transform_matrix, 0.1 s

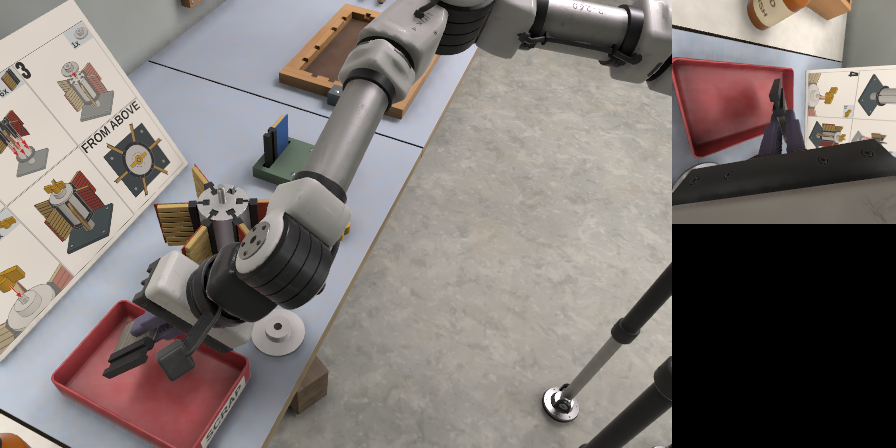R 694 556 119, 65 27 -71, 66 28 70, 8. Camera 373 729 654, 32 -59 -74, -85 -52 4
matrix: -0.389 0.656 0.646 0.694 0.921 0.282 0.268 0.556 -0.006 0.700 -0.714 0.119; gripper: 0.008

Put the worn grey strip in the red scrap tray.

matrix: -0.392 0.646 0.656 0.693 0.920 0.282 0.272 0.557 -0.010 0.710 -0.705 0.114; gripper: 0.000
